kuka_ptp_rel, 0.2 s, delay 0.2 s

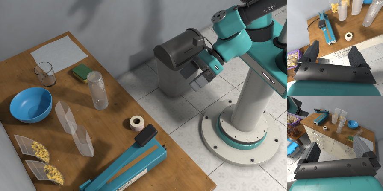R joints 8 -6 125 87 29 37, 469 -244 1184, 81 51 -29, 58 -73 34, 94. L joints -16 23 112 62 -28 87, 637 165 1070, 86 1 -51, -21 -91 -37, 84. Camera 1028 661 1761, -25 -57 -78, -89 45 -4

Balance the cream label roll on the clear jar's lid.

L: PTP_REL {A1 0.70, A2 5.67, A3 -5.57, A4 5.84, A5 0.98, A6 0.42}
